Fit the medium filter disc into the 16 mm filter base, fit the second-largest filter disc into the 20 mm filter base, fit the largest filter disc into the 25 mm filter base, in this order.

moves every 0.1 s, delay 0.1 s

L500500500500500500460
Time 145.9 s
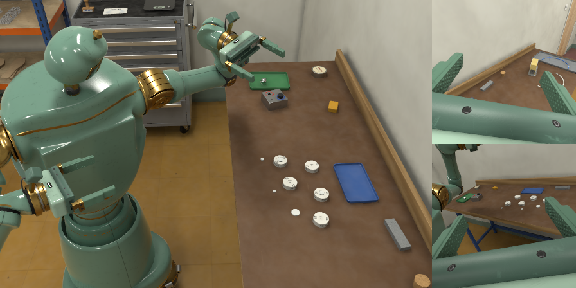C541 R436665417582507556556499417110e351722385 L535639489568507427427523435110e508694571

L501503500501500501460
L504507500502500503460
L509515500503500506460
R499499501 L514524499504499507464
L518534498505499508500
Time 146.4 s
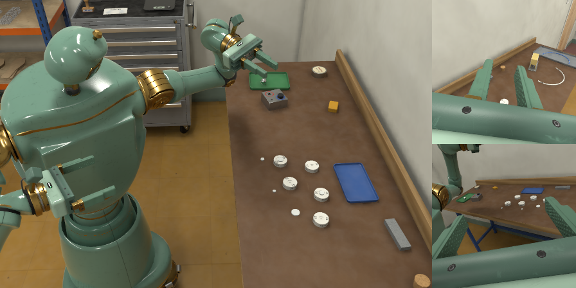C541 R437665416582507556556499417110e351722385 L538644488567513427426521436025e507694571

L522542497505500508500
L524547497505500508500
L524548497505499508500
L524548497506499509500
L524548496506499509500
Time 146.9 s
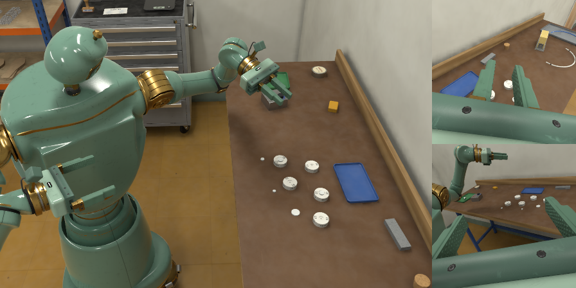C541 R436665417582507556556499417110e351721385 L550667486565529430424516437025e501702573

R500500500 L523548496505499508500
L522548496505499508500e495502504
L522548495505500508500
L521548494505500508500
L521549494505499508500
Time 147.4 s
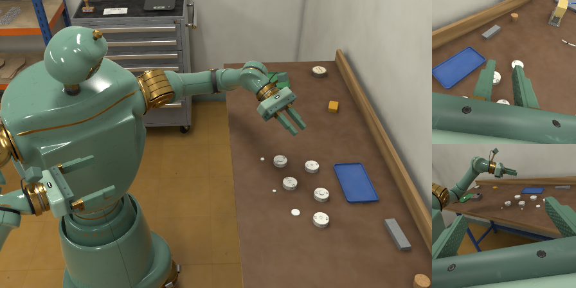C541 R436665417582507556556499417110e351722385 L562693483559546434422510438025e499704575

L520549494505499508500
L519549493505499508500
L517549491505499508500
L515545491506500508500
L512539492505500508500
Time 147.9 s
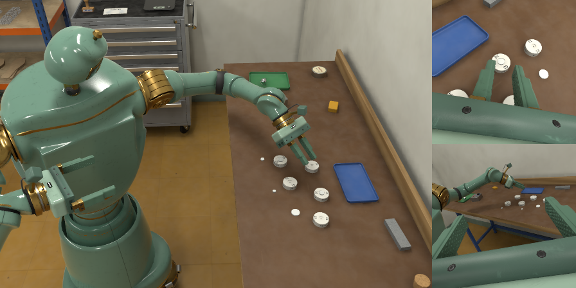C541 R436665417582507556556499417110e351722385 L573719479552560439422504437025e503702572

L508528494504499508500
L505518496504499506500e513484493
L502509497503500504500
L500503499
hold
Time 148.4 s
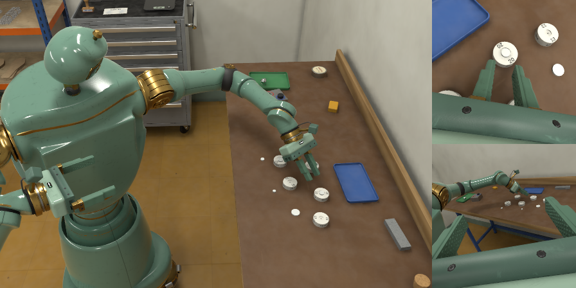C541 R436665417582507556556499417110e351722385 L576731477545570444422500437025e510696567

hold
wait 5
L502500496
L506502492
L510504486
L512506482
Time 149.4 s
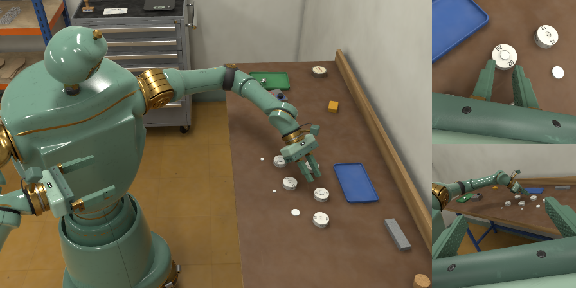C541 R436665417582507556556499417110e351722385 L577731475545570444422500437025e512694566

L511507484
L510508489e510489488
L507508493499500499500
L503507494
L501506498
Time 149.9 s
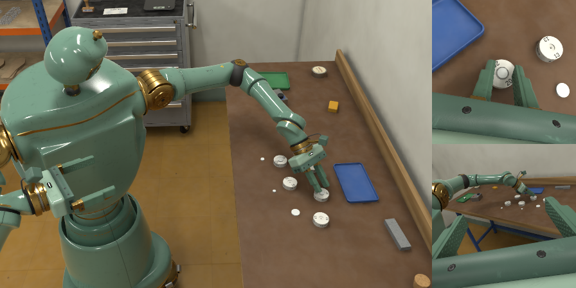C541 R437665417582507556556499417110e351722385 L583736468545569444422500437025e519687559

L500505500500500500500
L499505500
hold
hold
hold
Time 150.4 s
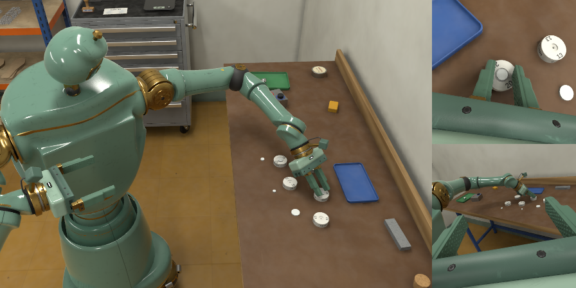C541 R436665417582507556556499417110e351722385 L583738467546569443422500437025e518690558

L500501501500500500491
hold
hold
hold
L499501500501500501496
hold
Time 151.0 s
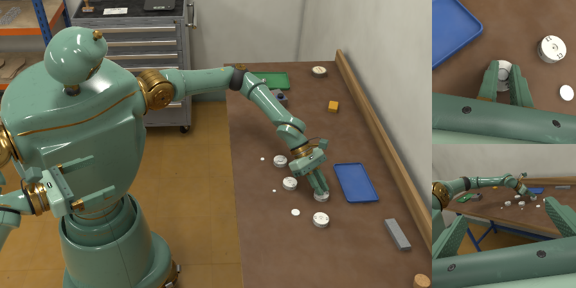C541 R436665417582507556556499417110e351722385 L583738467546569443422500437016e518690558

L500501501500500500496
L500497501
L499493502
L494484504501499501500e500483505
L487479507503499503500e496490509
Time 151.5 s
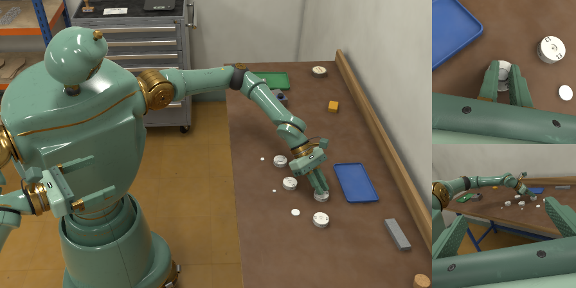C541 R437665417582507556556499417110e351722385 L583737467545569444422500437015e519688558

L474481514504498504500
L464487523505497505500
L458494530505496505500
L456501531506497505500
L460508527506497505500
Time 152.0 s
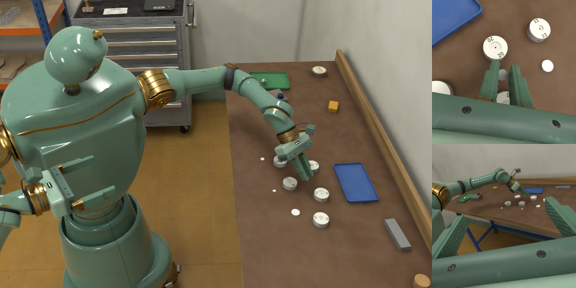C541 R436665417582507556556499417110e351722385 L568729476543575450425499434015e510695567

L467512521506497506500
L477512515505497505500
L485510510505498504500
L492506505
L497503502501499501500
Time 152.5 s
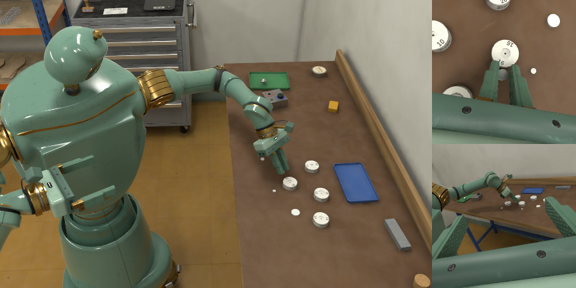C541 R436665417582507556556499417110e351722385 L553734486539583459428500430015e502700574

hold
L500499500
L500499499
L504500496
L509502492
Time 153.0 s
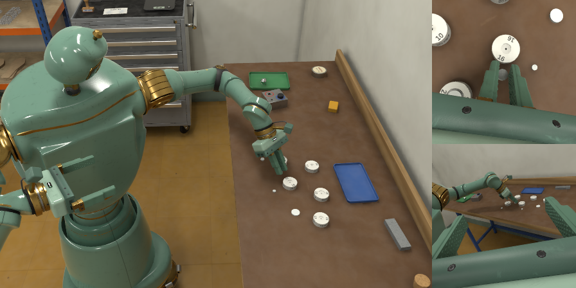C541 R436665417582507556556499417110e351722385 L553735487538583461429500430015e502700573

L513503488
L514504485
L512504488
L507503493
L503501497
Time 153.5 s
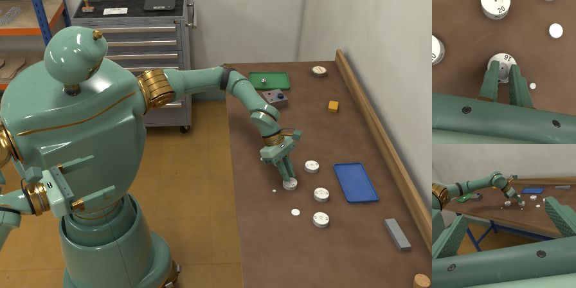C541 R437665416582507556556499417110e351722385 L559737480538584461429500430015e509696568

L501501499
L501501499
L501500499
L501500499
hold
